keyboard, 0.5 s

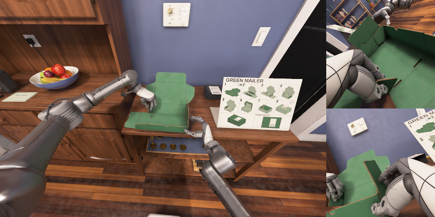R 139 494 412, -72 36 59, 46 -38 80, 58, tips 14 21 135, 24 94 137, 6 96 135, -12 101 132. L -83 506 569, 11 99 7, -96 9 27, 0, tips 17 -40 133, 25 -53 135, 7 -54 135, -11 -54 131. Base. Camera 1365, 0 67 75, 100 0 0

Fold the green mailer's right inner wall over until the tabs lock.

R> a1 r1 w5 i4 e1 j1 x22 thumb 1 -17 2 index 1 0 -3 middle 0 -8 -1 ring 0 -13 0 L> f8 s17 i16 q2 index 0 1 -1 middle 1 0 0
